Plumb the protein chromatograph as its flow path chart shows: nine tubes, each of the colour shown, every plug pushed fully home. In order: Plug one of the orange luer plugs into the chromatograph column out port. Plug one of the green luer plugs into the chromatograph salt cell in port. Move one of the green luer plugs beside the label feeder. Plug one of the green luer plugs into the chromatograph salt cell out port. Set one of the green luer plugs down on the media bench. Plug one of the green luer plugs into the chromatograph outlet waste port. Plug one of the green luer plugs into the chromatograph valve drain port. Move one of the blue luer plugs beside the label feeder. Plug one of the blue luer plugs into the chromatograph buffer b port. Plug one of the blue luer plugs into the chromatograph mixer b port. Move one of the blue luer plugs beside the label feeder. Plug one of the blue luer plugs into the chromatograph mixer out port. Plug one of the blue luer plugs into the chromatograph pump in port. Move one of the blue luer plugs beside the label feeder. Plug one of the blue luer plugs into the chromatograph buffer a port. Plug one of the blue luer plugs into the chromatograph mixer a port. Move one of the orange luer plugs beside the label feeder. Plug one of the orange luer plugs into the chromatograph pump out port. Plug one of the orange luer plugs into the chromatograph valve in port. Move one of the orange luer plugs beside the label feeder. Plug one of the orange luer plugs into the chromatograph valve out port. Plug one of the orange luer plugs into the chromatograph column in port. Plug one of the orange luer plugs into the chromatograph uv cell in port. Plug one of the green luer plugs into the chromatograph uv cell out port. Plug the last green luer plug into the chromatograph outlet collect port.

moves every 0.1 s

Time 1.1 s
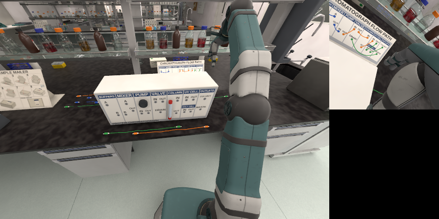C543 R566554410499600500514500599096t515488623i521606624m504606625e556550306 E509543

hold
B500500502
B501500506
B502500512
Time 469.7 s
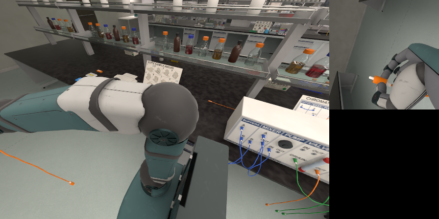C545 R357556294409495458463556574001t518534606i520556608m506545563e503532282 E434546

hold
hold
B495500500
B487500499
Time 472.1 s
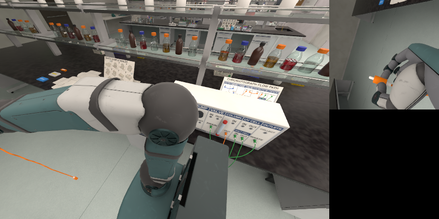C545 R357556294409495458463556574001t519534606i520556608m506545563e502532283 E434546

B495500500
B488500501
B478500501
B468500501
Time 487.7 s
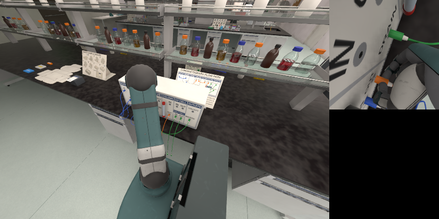C545 R465663419453547575548585478000t517536605i518557608m506545563e483546331 E434546

R502499508501500500500
hold
R501499505
hold
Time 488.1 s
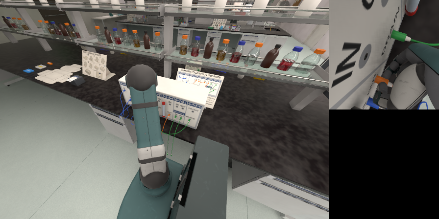C545 R465663420453546575548585478000t517535605i518557608m506545563e483546331 E434546

hold
R500499503
R499499501t503513493i503487492
Rt501504498i501495498
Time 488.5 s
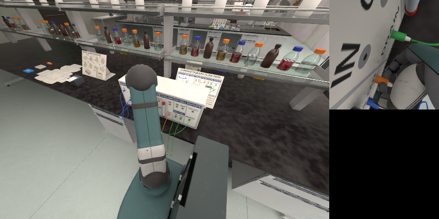C545 R465663420453546575548585478000t517535606i518557608m506545563e483546330 E434546

Rt500499500i500501500
Rt500497500i500503500
R499500502t500495501i500505500
Rt500493500i499508499m500499505
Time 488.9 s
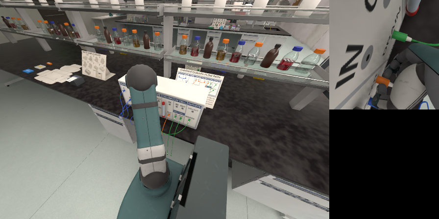C545 R465662420453546575548585478006t517531606i518561608m506545563e483546330 E434546

Rt500496501m500498507
R499500499t500498500i499504500m500499509
hold
Ri500499500m500501504
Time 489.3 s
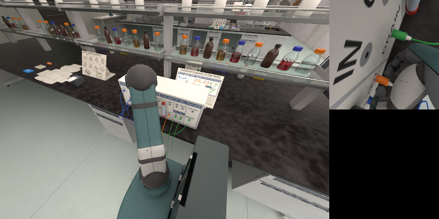C545 R464662420453546575548585478011t517528606i517567608m506543572e483546330 E434546

Ri500499500
R501499497
R503497492m500500501
R504493483
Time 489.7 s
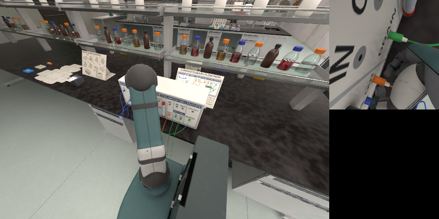C545 R465662417453546575548585478011t517528606i517566608m506544574e483545329 E434546

R504490476500498499500
R498486472502491496500
R491482473504484493500
R485481477506478490500
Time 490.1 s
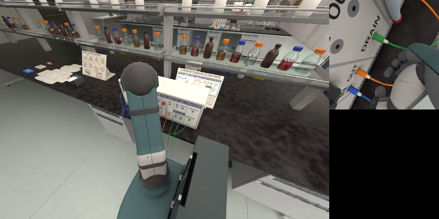C545 R463655406444547569557582491011t517528606i517566608m506543574e485539319 E434546

R482481480506475489500
R481482481506475488500
R481482482507475488500t500497500i500503500
R480484483508475488500
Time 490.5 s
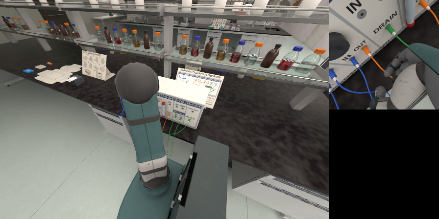C545 R455648397431552550568570522013t517527606i517567608m506543574e486535308 E434546

R480487484507476488500
R481491485507476488500
R483495486508476487500
R484498488509476487500
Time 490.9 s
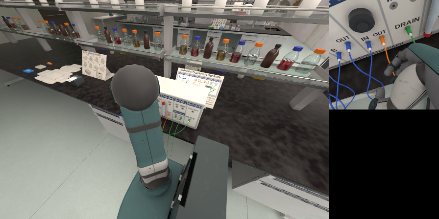C545 R448644391427561531566552554016t517525606i517569608m506544574e486533301 E434546

R484502489509476487500
R485507490509477487500
R486510491509477487500
R488514492510478486500
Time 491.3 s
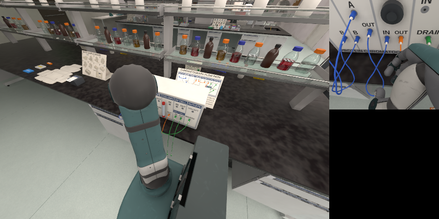C545 R443648386432572516551531580016t517525606i517569608m506544574e485534302 E434546

R489517493510478486500
R489519493510478486500
R489520494510478485500
R489521494511478485500
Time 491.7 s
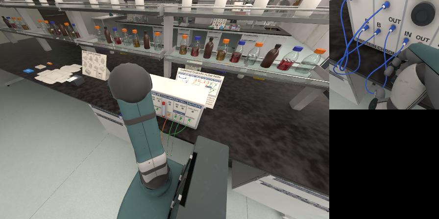C545 R439657383446584507526508596016t517525606i517569608m506544574e481536309 E434546

R490522494511479486500
R491523494511479486500
R492525494512479485500
R493527493512479485500
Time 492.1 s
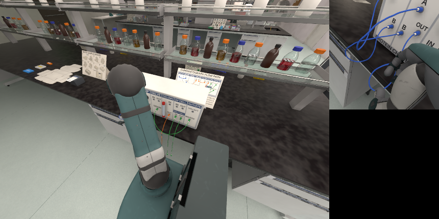C545 R437668381463593509495489599016t517525606i517569608m506544574e475540318 E434546

R495529494512480485500
R497533494513481484500
R499536494513481484500
R501541495514482484500
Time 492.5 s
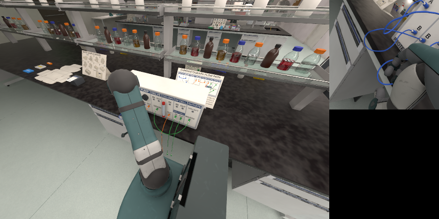C545 R437682379482597519463475590016t517525606i517569608m506544574e467550331 E434546

R504545495514482483500
R507549495514483482500
R508550495515483483500
R508551495515484482500
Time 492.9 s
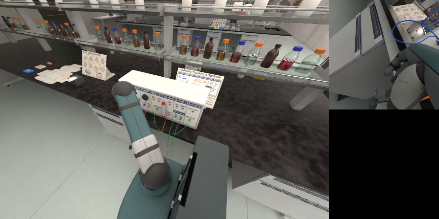C545 R440703377500593538435471570016t517525606i517569608m506544574e458570347 E434546

R508551495515484482500
R509551495515485482500
R510552495515485481500
R510552495515485481500
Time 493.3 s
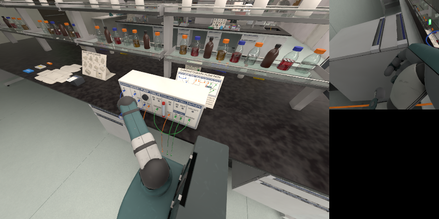C545 R445725376513580559415479548016t517525606i517569608m506544574e452598357 E434546

R510552495515486481500
R510552495515487481500
R510552497514489482500
R511549501511493486500
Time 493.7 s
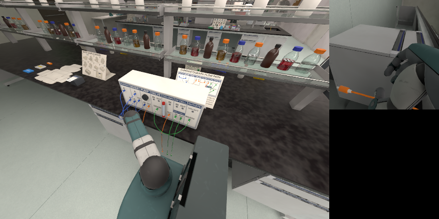C545 R449746376520561577404495528016t517525606i517569608m506544574e452627358 E434546

R511543505507497491500
R509533507503500495500
R506523507501501498500
R503512504
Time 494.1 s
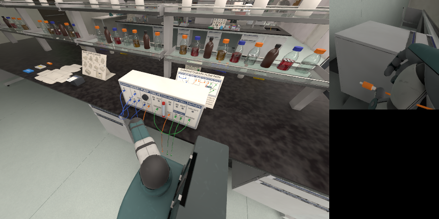C545 R453759379523555580404500528016t517525606i517569608m506544574e456642357 E434546

hold
hold
hold
hold
R499505507501501501500
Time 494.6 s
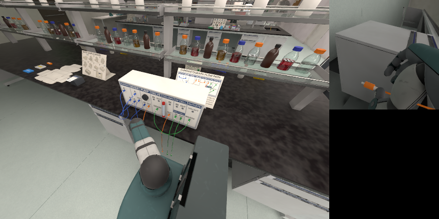C545 R453760379523555580404500528016t517525606i517569608m506544574e456643357 E434546

R498511515
R497514520502502501500
R498513522502502501500
R500509521501502501500
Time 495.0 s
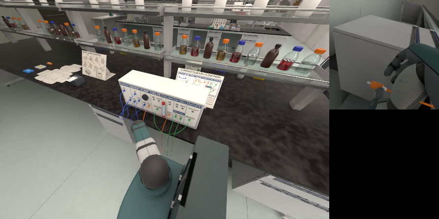C545 R452765388525553581405498531016t517525606i517569608m506544574e459647356 E434546

R502505519500503500500t500502500i500499500
R504502514500502500500t500504499i500496499m500500499
R503500510500502500500t500503500i500497500m500500501
R502500505t500504499i500496498m500500499
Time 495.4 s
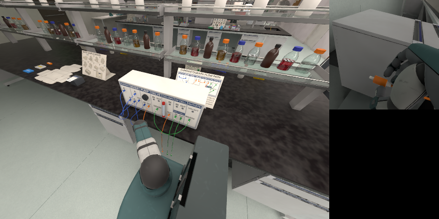C545 R453766393527553580406498534011t517528606i517566607m506543574e461648357 E434546

Rt500500501i500500501m500500501
Rt500502499i500497499m500500499
R500499500t500502501i500497501m500500501
Rt500503500i500496500
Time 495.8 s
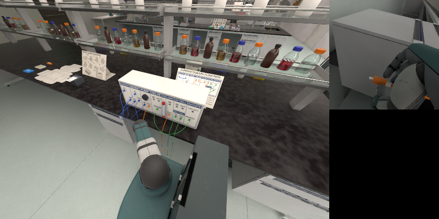C545 R454766394527553580406498534008t517530606i518564607m506543574e462648357 E434546

Rt500503501i500496501
Rt500503500i500495500
Rt500503500i500495500
Ri501495500
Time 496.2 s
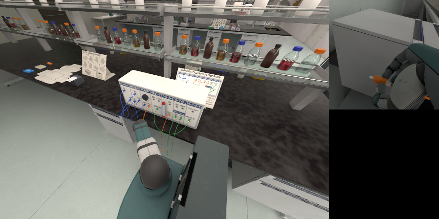C545 R454766394527553580406498534002t517533606i518559608m506543574e462648357 E434546

Rt501501499i501497499
Rt501509495i502491494m500500497
Rt502515491i503485490
Rt502518490i503483489m500500497
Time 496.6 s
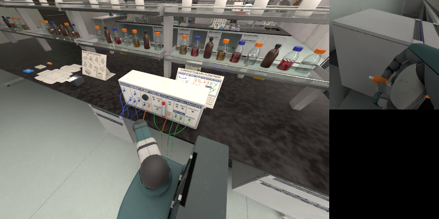C545 R454766394527553580406498534000t518535605i519557607m506543572e462648357 E434546

Rm500500497
Rm500500497
Rm500500497
Rm500500497
hold
Rm500500497
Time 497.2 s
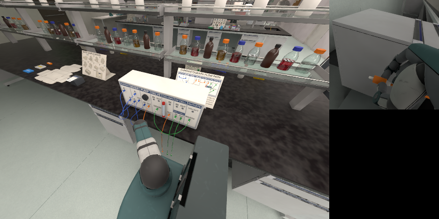C545 R454766394527553580406498534000t518535606i519557608m507544566e462648357 E434546

hold
Rm500500497
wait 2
R497489494497502505500m500501499
R494477488494504510500
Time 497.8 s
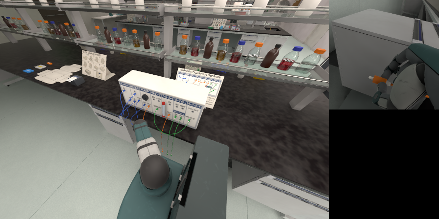C545 R453764392527555579406496535000t518535606i519557608m507544563e461646357 E434546

R492465485491505514500
R491457483489507517500
R491450488487509519500
R492447494486511519500
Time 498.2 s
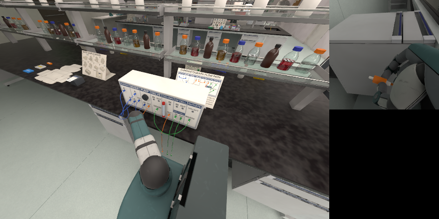C545 R449747386519572566413481546001t518535606i519557608m507545563e456626361 E434546

R494446499487512518500
R495445501487513518500
R495445502487513518500
R495445503488514518500
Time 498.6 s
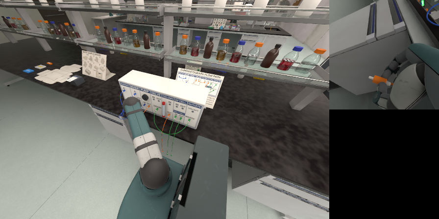C545 R446724385508588548430471566001t518535606i519557608m507545563e457599359 E434546

R495446503488514517500
R495446502487514517500
R495446502488514517500
R495446502488515517500
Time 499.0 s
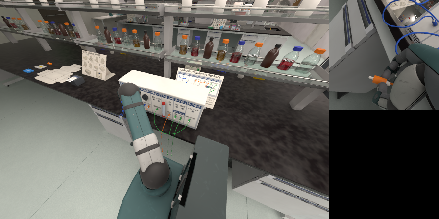C545 R443701385493595531454469583001t518535606i519557608m507545563e462572350 E434546

R495447502488515516500
R496447502488515516500
R497448502488516516500
R498450502487517517500
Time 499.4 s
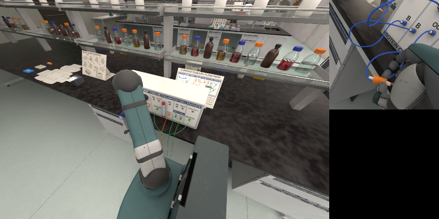C545 R441679385475595517481478596001t518535606i519557608m507545563e470550332 E434546

R501454502487519517500
R504459502488519517500
R506464502488520516500
R507468501488520516500
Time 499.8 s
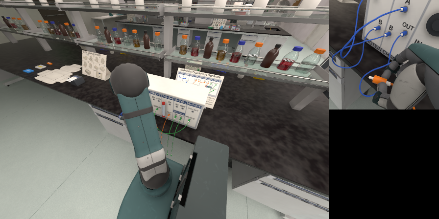C545 R441661385455589510513495599001t518535606i519557608m507545563e479538315 E434546

R508471501489520516500
R510473502489521515500
R511475502489521515500
R511476502490521515500
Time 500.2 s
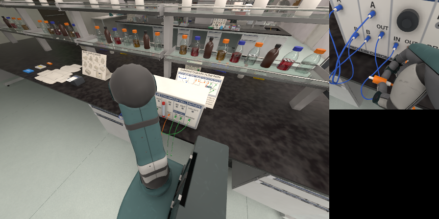C545 R444648386439578513542518589001t518535606i519557608m507545563e485534302 E434546

R511476501490522515500
R511476501490522515500
R511478502490522514500
R512480503490522514500
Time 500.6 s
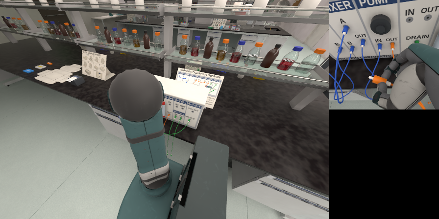C545 R448638387429566524561541568001t518535606i519557608m507545563e489532293 E434546

R513484504491523514500
R514486505491523514500
R514489507491523513500
R516493508492524513500
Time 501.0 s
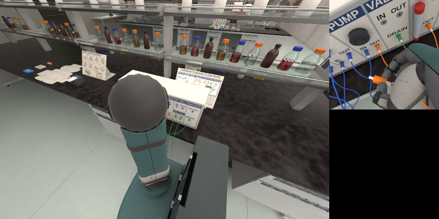C545 R453632389427557539569559542001t518535606i519557608m507545563e491531288 E434546

R517497510492524512500
R518500511492524512500
R520505513493525512500
R521508515493525511500
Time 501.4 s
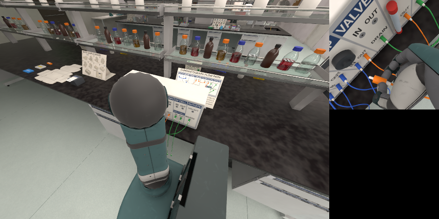C545 R461631395437549560564577505001t518535606i519557608m507545563e490531290 E434546

R521509516493525511500
R521511517494524510500
R520515520496520508500
R518518524497515505500
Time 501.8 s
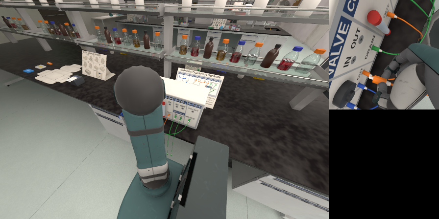C545 R470636403453547575549584479001t518535606i519557608m507545563e489533300 E434546

R514514522499508502500
R510507516500504501500
R506501508
hold
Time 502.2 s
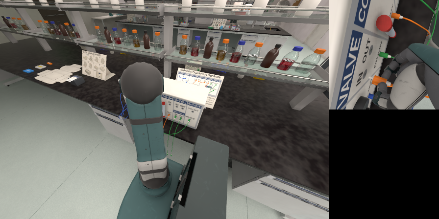C545 R474640410458546578545585474001t518535606i519557608m507545563e489535308 E434546

hold
R501500500500500500500
hold
hold
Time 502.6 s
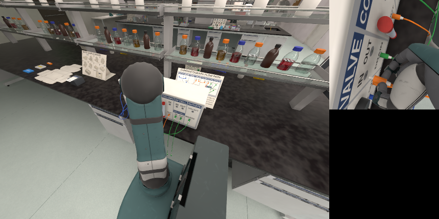C545 R474640410458546578545585474001t518535606i519557608m507545563e489535308 E434546

hold
R501501502499499499500
R503501504498499499500
R503501504
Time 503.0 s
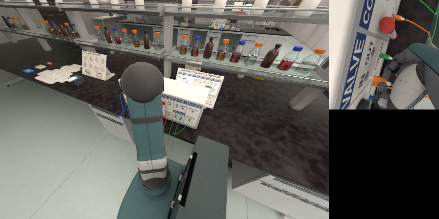C545 R475640411458548577546584473001t518535606i519557608m507545563e489535309 E434546

R502500503
R501500502
R501500502
R501500502
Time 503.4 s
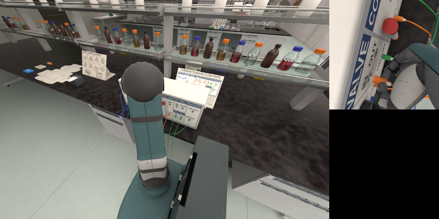C545 R476640412458548577547584472000t517535606i519557608m507545563e489535310 E434546

hold
R500500501500500500500
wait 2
R501499502
R501499504
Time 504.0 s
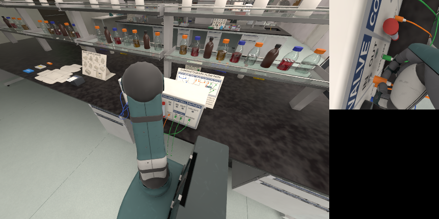C545 R476640412458548577547584472000t517535606i519557608m507545563e489535310 E434546

R501499505
R502499506
R502499507
R502499508500499499500
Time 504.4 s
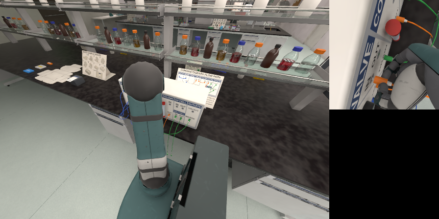C545 R476640413459549577547584472000t516536606i519557608m507545563e489536311 E434546

R502499508
R502499509500500500500
hold
hold
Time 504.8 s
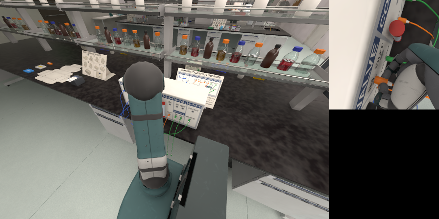C545 R477640414459549576548583472000t516535605i519557608m507545563e489536312 E434546

hold
R500499504
R499499502t504513493i502487492
Rt502504498i501495498
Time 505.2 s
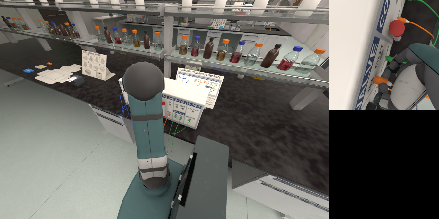C545 R477640414459549576547583472000t516535606i520557608m507545563e489536311 E434546

R500499502t500499500i500501500
Rt499496501i499503500
Rt499495502i499505500
R499500501t500493501i498508499m500499505
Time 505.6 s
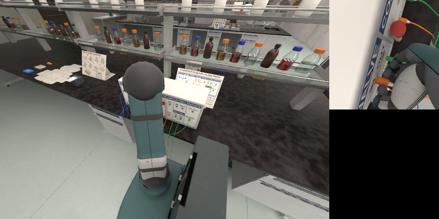C545 R477640414458549577547584472006t515531607i519561608m507544563e489536311 E434546

Rt501496500m500500506
R499500500t502498499i499504500m500500507
R499500500m500500506
Ri500499500m500499505
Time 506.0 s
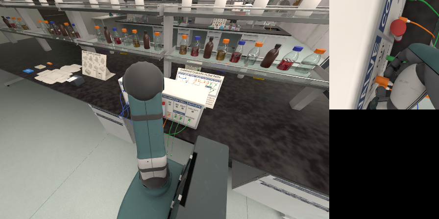C545 R476640414458549577547584472012t517528606i517566608m507544572e489536311 E434546

R500500499i500499500
R501499496
R502497492
R503493483
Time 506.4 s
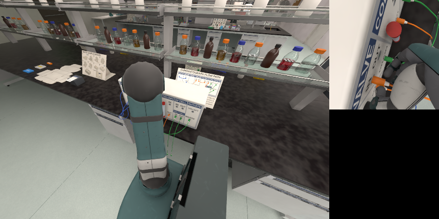C545 R477639412458549577547584472011t517528606i517566608m507543574e489535310 E434546

R502489475500499500500
R494483471502494498500
R484479470504489497500
R477478472504485496500
